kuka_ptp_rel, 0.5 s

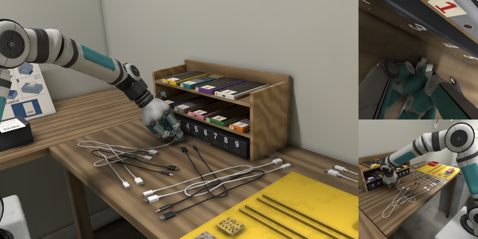R joints -26 20 99 -38 48 156, 656 160 11, 47 -28 -84, -34 -93 13, 10, tips 0 -5 137, -21 7 91, 11 17 152, 15 1 115, 10 -9 117. Torso joints 399. Base. Camera 159 -779 459, 45 82 -34, 86 -50 -7

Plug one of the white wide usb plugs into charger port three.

GRIP(0.0)
SET_thumb({thumb_x 0.0, thumb_y -1.4, thumb_z 0.5})
SET_middle({middle_x 1.6, middle_y 3.2, middle_z 1.9})
SET_ring({ring_x 1.0, ring_y 3.2, ring_z 2.1})
SET_little({little_x -1.3, little_y -2.6, little_z 2.4})
